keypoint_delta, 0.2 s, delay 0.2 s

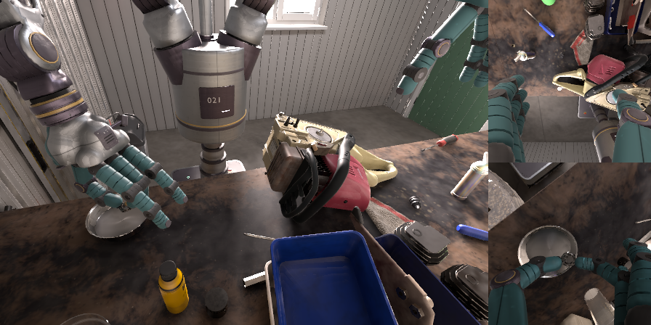R -263 450 393, 29 95 -10, 91 -31 -28, 27, tips 0 -31 208, 37 132 229, 0 24 210, -37 132 229. L 475 168 549, 0 100 0, -95 0 -30, 202, tips 0 119 232, 37 -117 234, 0 -117 234, -37 -117 234. Camera 533, 3 61 79, 100 -4 0

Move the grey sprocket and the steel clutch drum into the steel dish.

R498526499514495496488504504t500503499i500500500m500495498r500500500 L500500500500500500500500500t500501500
